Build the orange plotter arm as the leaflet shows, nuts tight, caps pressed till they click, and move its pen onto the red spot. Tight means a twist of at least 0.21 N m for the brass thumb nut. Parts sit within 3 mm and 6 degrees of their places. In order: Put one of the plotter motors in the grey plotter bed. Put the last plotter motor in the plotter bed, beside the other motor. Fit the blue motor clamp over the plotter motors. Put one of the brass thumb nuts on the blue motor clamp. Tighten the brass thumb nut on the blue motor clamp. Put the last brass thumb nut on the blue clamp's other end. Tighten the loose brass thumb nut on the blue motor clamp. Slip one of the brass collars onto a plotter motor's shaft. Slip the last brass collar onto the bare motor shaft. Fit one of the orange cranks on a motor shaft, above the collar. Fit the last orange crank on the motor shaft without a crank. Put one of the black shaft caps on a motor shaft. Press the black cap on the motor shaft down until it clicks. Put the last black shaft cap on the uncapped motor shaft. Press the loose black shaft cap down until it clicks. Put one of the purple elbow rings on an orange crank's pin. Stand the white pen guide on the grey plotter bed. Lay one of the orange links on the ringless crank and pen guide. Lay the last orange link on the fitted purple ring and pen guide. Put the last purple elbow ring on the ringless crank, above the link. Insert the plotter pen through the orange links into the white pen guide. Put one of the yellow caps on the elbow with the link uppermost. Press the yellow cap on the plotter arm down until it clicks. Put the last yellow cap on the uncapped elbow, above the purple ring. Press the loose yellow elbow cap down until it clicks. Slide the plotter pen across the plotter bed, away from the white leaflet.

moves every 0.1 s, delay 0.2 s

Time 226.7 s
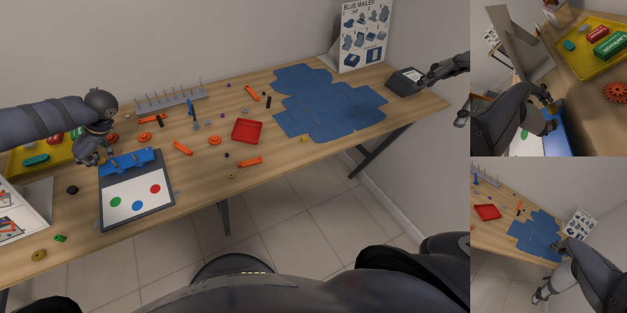C556 R607566328500600500487500599096t515488623i521606624m504606625r487607622l472604602e629517226 L390630335500600501588499547034t513477624i523428626m506428625r490460566l478461560e380555280

L500500501
hold
hold
L499500499
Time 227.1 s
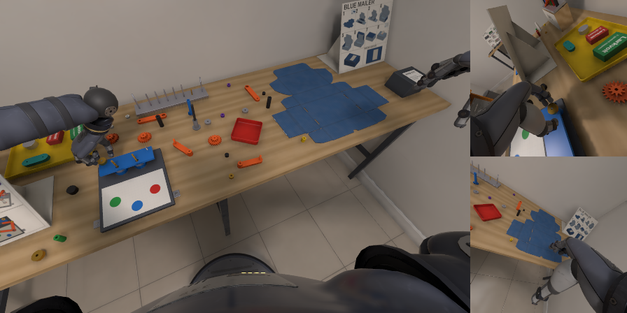C556 R607566327500600500487500599096t515488623i521606624m504606625r487607622l472604602e629517225 L390630335500600500588499547035t515478624i523428626m506428625r490460566l478461560e380555280

L498500498
L498503498
L499507499
L500508500
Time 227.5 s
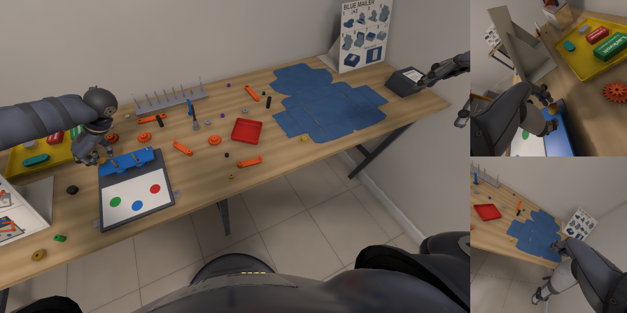C556 R607566327500600500487500599096t515488623i521606624m504606625r487607622l472604602e629517226 L390630335500600500588500547035t515478624i523428626m506428625r490460566l478461560e379555279

L500507501
L500504500
hold
hold
